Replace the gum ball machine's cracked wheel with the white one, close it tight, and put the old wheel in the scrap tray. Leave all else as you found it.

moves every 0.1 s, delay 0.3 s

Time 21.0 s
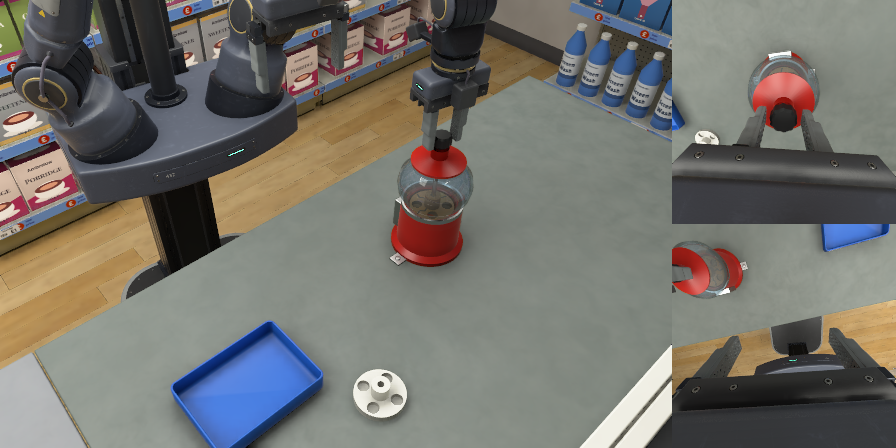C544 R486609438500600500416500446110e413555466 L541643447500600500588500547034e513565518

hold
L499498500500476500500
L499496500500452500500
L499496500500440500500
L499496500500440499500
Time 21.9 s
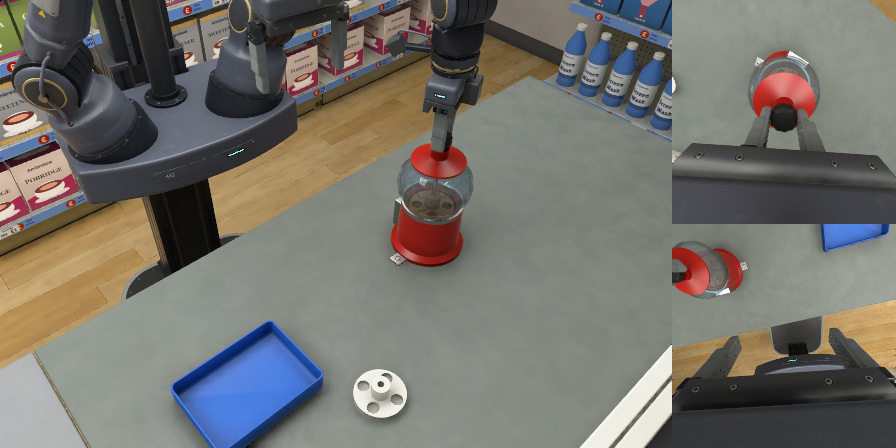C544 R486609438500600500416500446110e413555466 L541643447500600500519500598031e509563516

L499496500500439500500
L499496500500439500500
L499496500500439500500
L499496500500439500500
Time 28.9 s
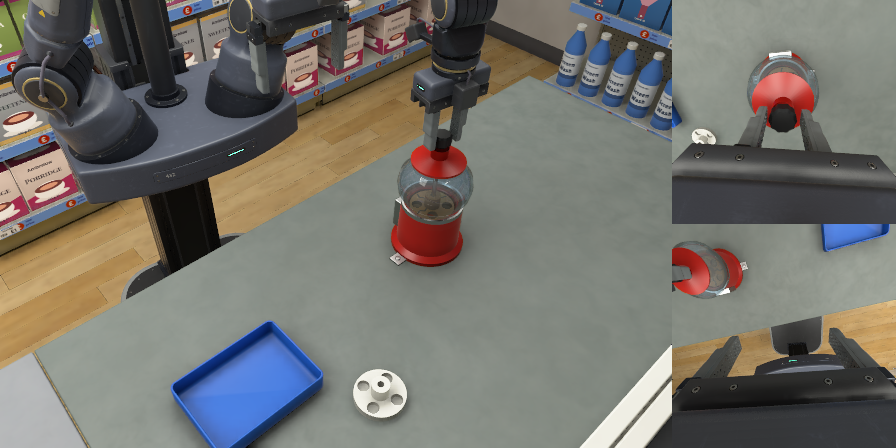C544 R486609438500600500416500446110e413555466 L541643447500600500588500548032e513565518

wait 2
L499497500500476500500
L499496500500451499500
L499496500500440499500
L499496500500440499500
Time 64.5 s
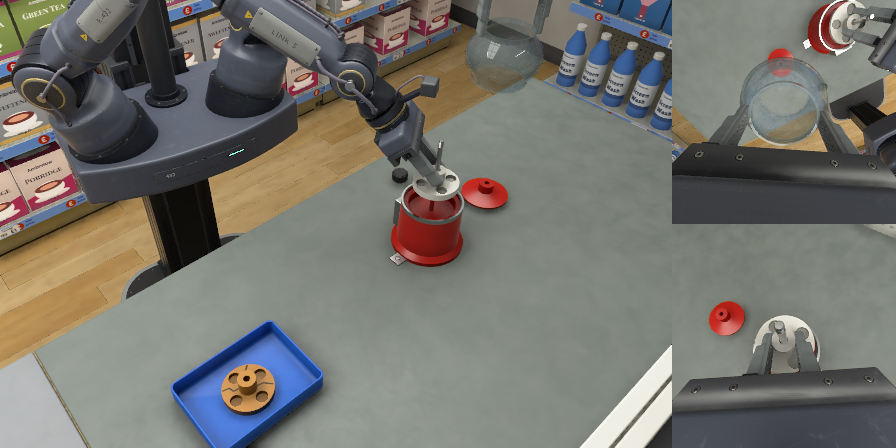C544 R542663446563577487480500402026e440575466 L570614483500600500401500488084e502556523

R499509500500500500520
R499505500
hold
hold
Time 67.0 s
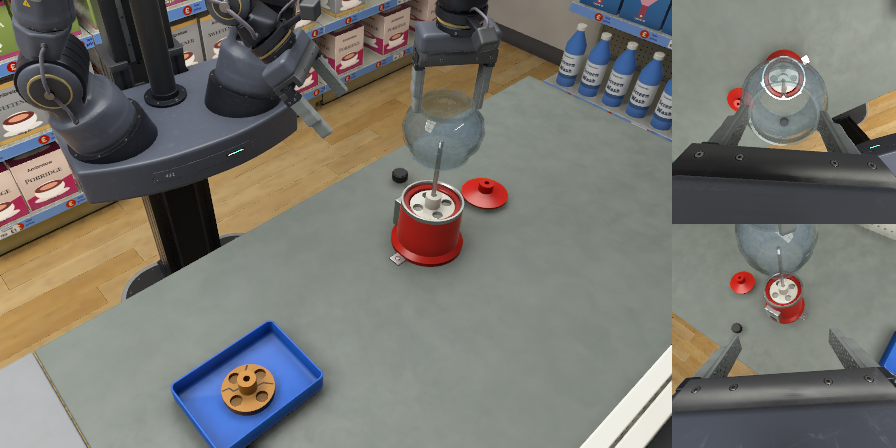C544 R497634455563576487480500402110e394547473 L541632447500600500401500488084e496557509

L499520501
L499509501
hold
hold
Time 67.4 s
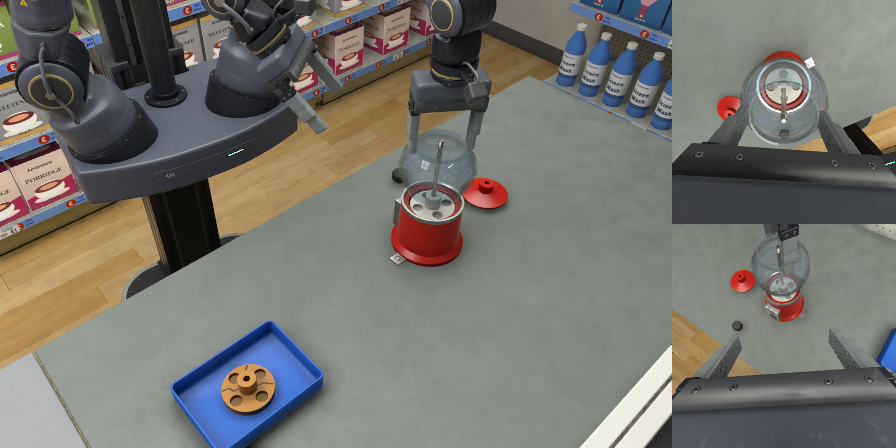C544 R496633456563577487480500402110e393547473 L541647447500600500401500488084e498559506

hold
L498503500
L498507500
L499510501
L499509501
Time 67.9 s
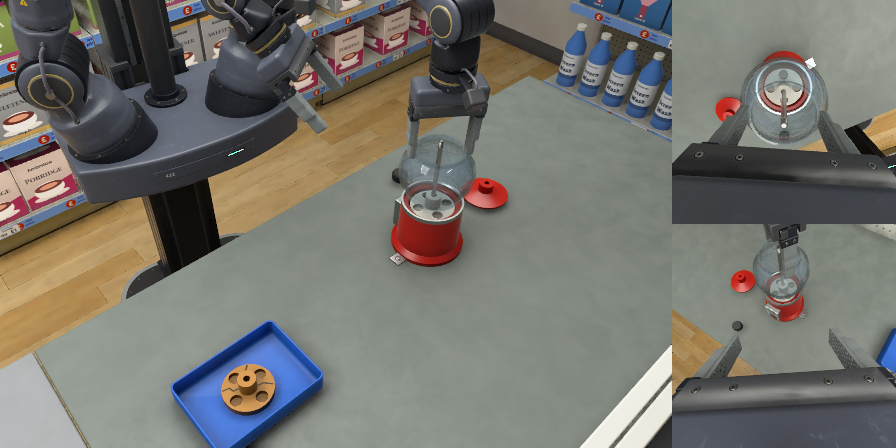C544 R496633456563577487480500402110e393547473 L541648447500600500401500488084e498559505

L499509500
L498507500500500500519
L498504501
hold
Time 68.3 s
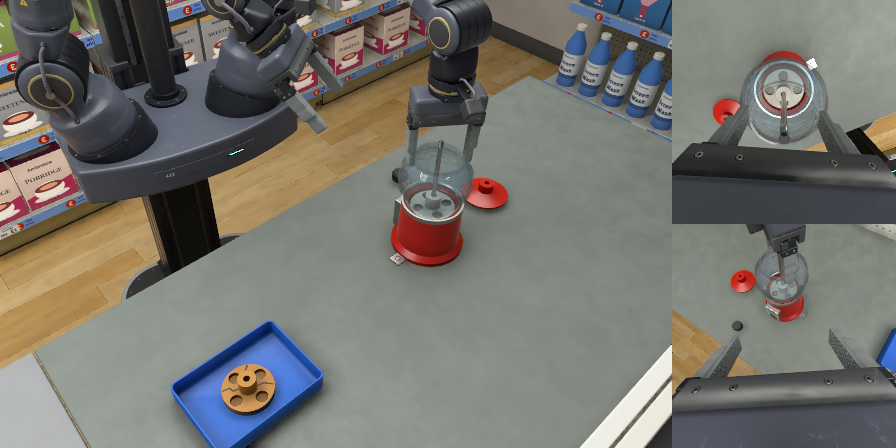C544 R496633456563577487480500402110e393547473 L541653447500600500401500488084e499560504

hold
hold
hold
hold
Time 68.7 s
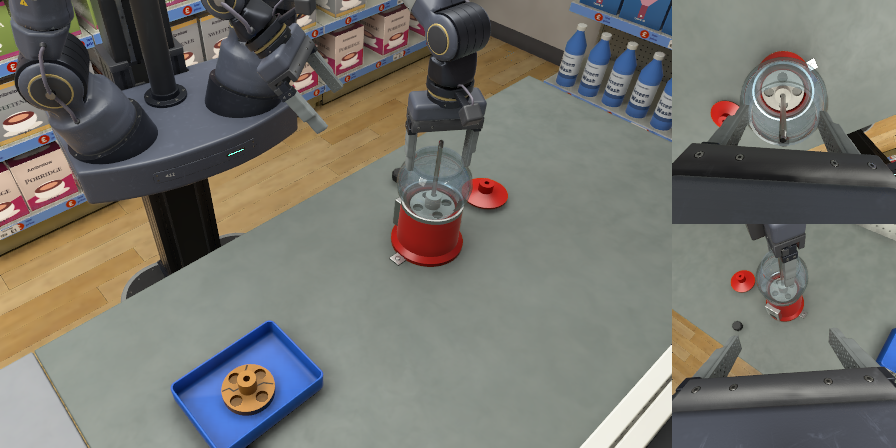C544 R496633456563577487480500402110e393547473 L541655447500600500401500488088e499561503

hold
L499490500
L499480500
L500465501
L502457503
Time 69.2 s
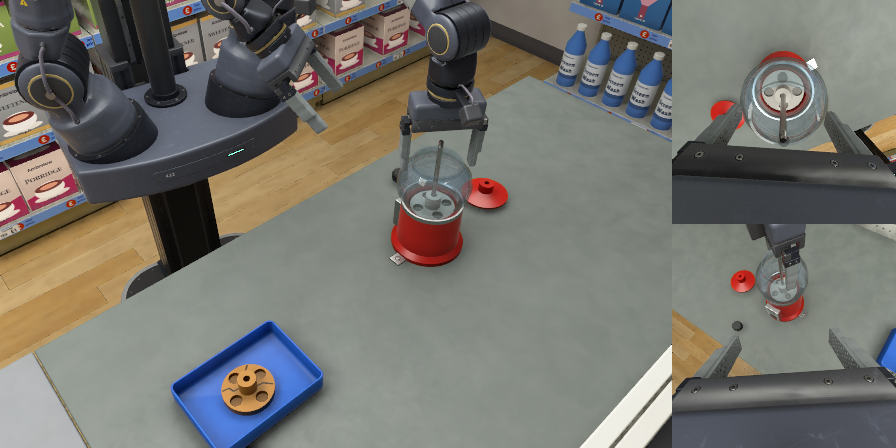C544 R496633456563577487480500402110e393547473 L541654447500600500401500488103e499561503

L510463511
L520478521500500500496
L532491531e506500511
L539497537
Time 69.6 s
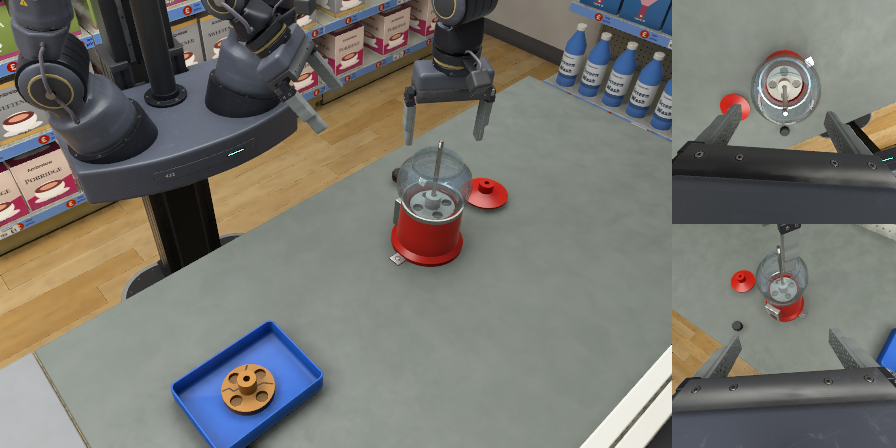C544 R496633456563577487480500402110e393547473 L543638448500600500401500488103e497558509

L541502541
L541508540
L537519536500500499496
L532531532
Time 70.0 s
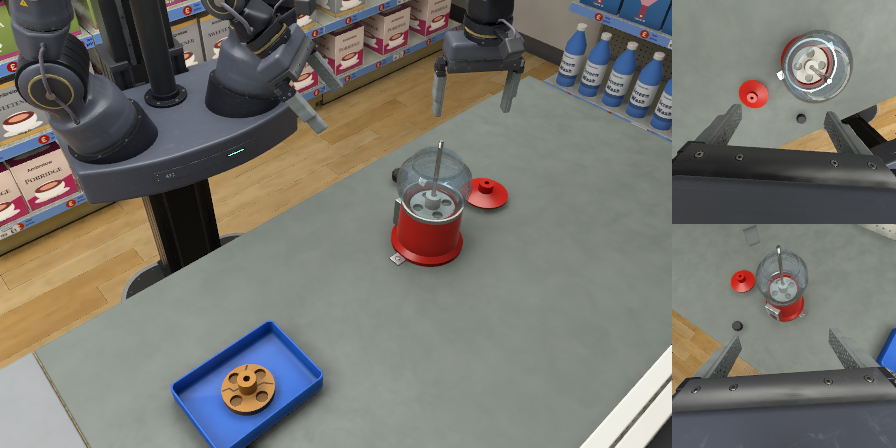C544 R496633456563577487480500402110e393547473 L556636461499600500401499488099e500558512

L522542522500500499496
L514551514
L505556506500500500496
L501557503
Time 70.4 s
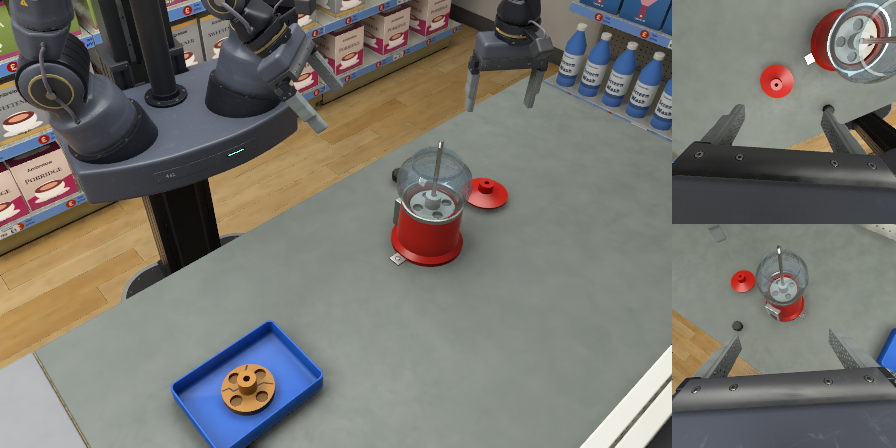C544 R496633456563577487480500402110e393547473 L572649476500600500401500488091e509563515

L499556501500500499496
L499553500
L498540500500500500496
L499526500
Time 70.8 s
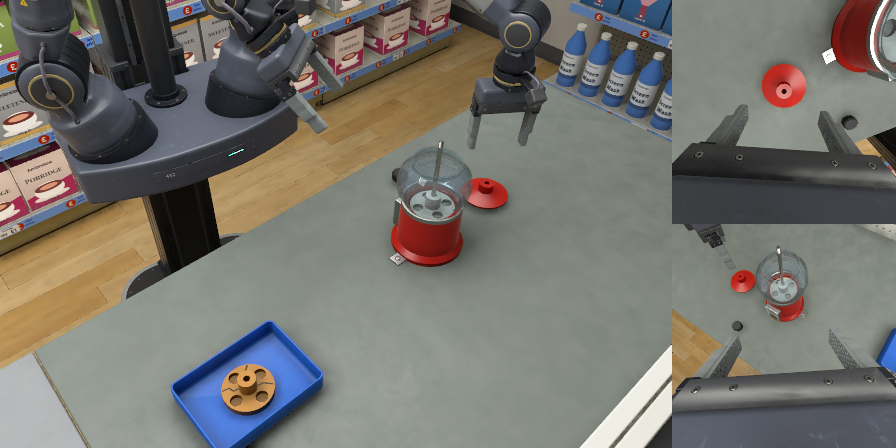C544 R496633456563577487480500402110e393547473 L573670478500600500401500488083e515568511

L499511500499500499496
hold
L498498500500500500496
hold
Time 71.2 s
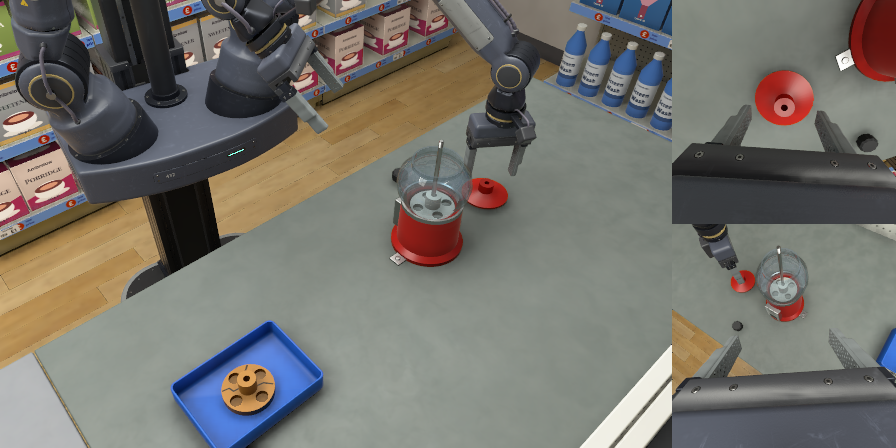C544 R497633456563577487480500402110e393547473 L573686478500600500401500488075e521576507

L499499500500500500496
hold
L499499501500500500496
hold
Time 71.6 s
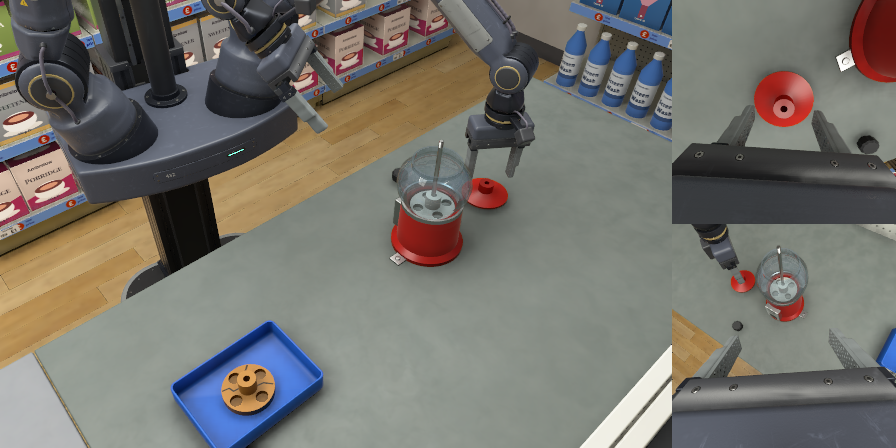C544 R496633456563577487480500402110e393547473 L573686478500600500401500488067e521576507

L499499500500500500496
L499501500500500500487
L498505500
L498510500
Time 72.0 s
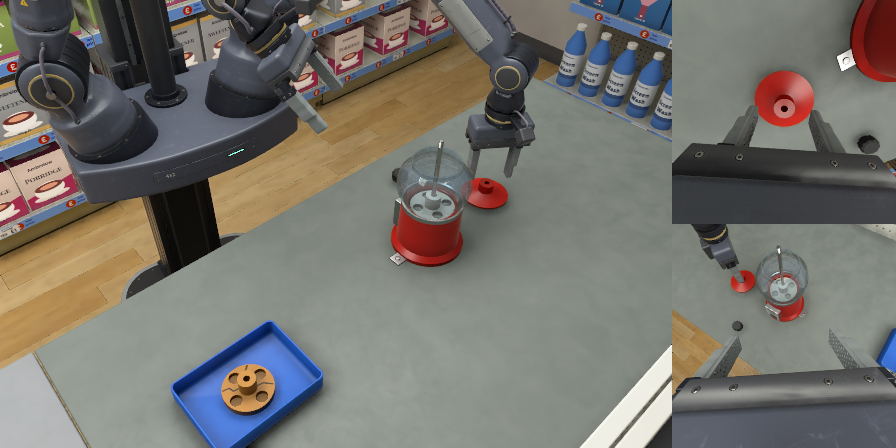C544 R496633456563577487480500402110e393547473 L573686478500600500401500488059e521576507

L499513500
L499513501
L499511501
L499507500
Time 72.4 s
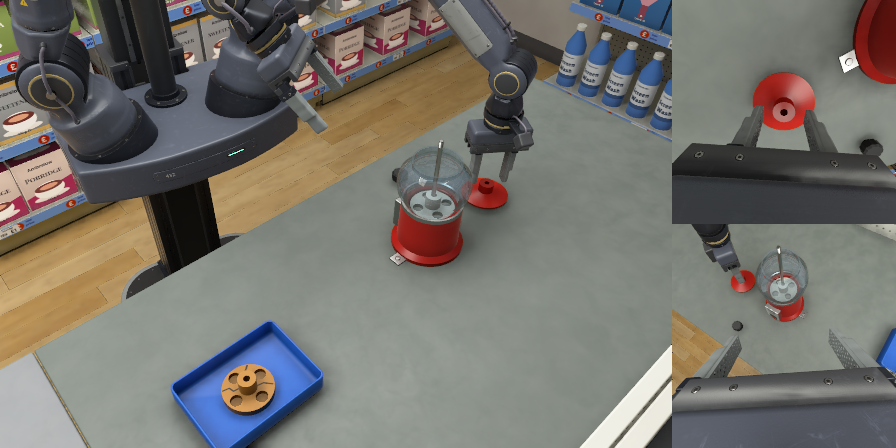C544 R496633456563577487480500402110e393547473 L573689478500600500401500488050e522578506

L498503500
hold
L499499501
L499499501500500499466
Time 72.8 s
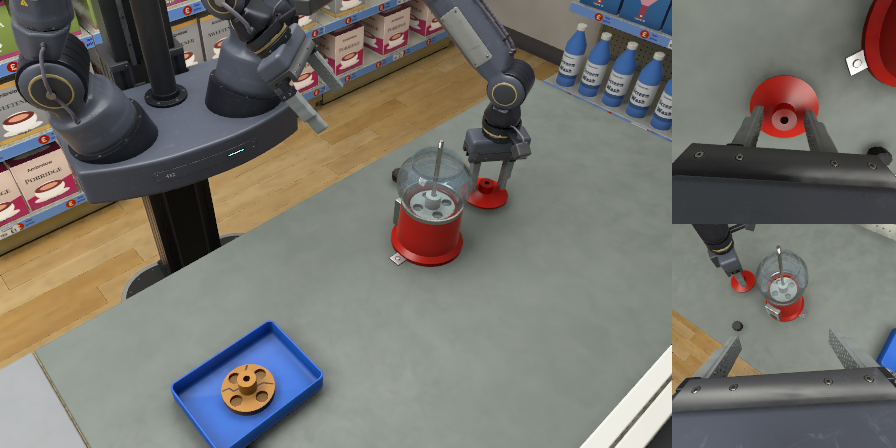C544 R496633456563577487480500402110e393547473 L573694478500600500401500488050e523581505

L499499500
hold
hold
hold
